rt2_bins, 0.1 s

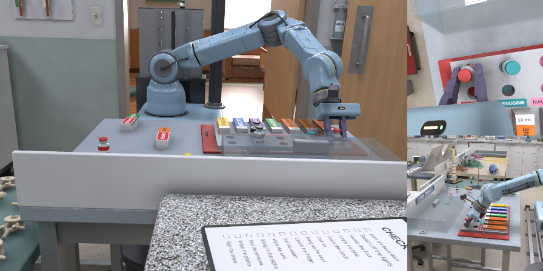R 553 466 900, 59 4 -81, 7 -100 0, 25. Base. Camera 1495 142 1189, -95 0 -30, -1 100 3

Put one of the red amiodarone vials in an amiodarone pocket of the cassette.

0 128 128 128 128 128 128 127 128 128 128
